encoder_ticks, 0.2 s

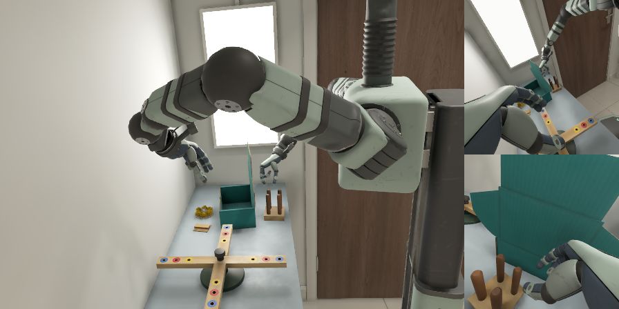R joints 87 78 47 82 5 -37 -74, 420 -397 128, -16 53 -84, 96 28 0, 16, tips 13 19 105, 13 59 105, 5 37 62, -8 34 56. L joints 134 38 35 95 12 -63 -67, 443 141 398, -47 -12 -88, -25 97 0, 53, tips 12 -7 105, 20 -72 106, 6 -72 105, -9 -34 55. Torso joints 812. Base. Camera 102 844 720, 33 -88 -34, -94 -32 -8
3038,2939,2583,2977,2099,1628,1210,16,13,19,105,13,59,105,5,37,62,-8,34,56,3572,2480,2451,3123,2183,1329,1281,53,12,-7,105,20,-72,106,6,-72,105,-9,-34,55,812,0,0,2048

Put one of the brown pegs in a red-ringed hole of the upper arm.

3036,2938,2583,2977,2097,1629,1212,16,13,19,105,13,59,105,5,37,62,-8,34,56,3572,2480,2451,3124,2183,1330,1281,53,13,-6,105,19,-71,106,6,-72,105,-9,-34,55,812,0,0,2048
